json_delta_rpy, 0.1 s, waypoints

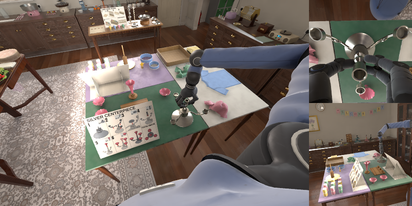R 571 -495 169, 1 1 -100, 16 99 1, 21, tips 0 -26 159, 15 18 161, -15 18 161. Base. Head -24 49. Camera 124 -66 878, 60 -25 -76, -41 -91 -2

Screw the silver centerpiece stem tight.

{"arm": {"position": {"x": -1.4, "y": -0.4, "z": 0.1}, "rotation": {"roll": -0.5, "pitch": 0.1, "yaw": -23.2}, "grip": 0.04, "thumb": {"thumb_x": 0.0, "thumb_y": 18.0, "thumb_z": -9.8}, "index": {"index_x": 0.0, "index_y": -16.7, "index_z": -9.4}, "middle": {"middle_x": 0.0, "middle_y": -16.8, "middle_z": -9.5}}, "base": {"forward": 0.0, "left": 0.1, "turn_left": 0.0}, "head": {"pan": 0.5, "tilt": -0.1}}
